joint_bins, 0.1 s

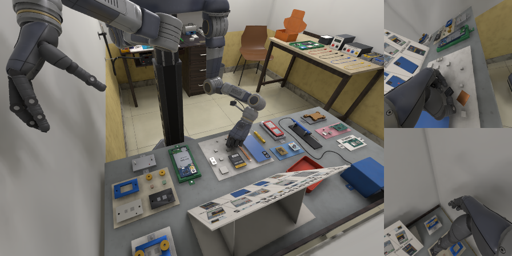R joints -20 102 62 78 -66 -90 13, 613 -331 471, 38 43 -82, 58 -80 -15, 96, tips 15 -12 123, 21 106 124, 4 106 125, -13 107 122, -28 104 102. L joints 5 12 11 84 37 -86 -77, 457 174 2, 3 -6 -100, -48 88 -6, 14, tips 17 -26 106, 17 -68 108, 6 -43 74, -10 -41 66, -21 -39 59. Torso joints 631. Base. Camera 933 -218 654, -69 25 -68, 34 94 1

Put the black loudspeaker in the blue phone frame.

128 128 128 128 128 128 128 255 128 128 128 128 128 128 128 128 128 128 128 128 128 128 128 128 128 128 128 128 128 128 29 128 125 128 128 132 128 128 128 128 128 128 128 128 128 128 128 128 128 128
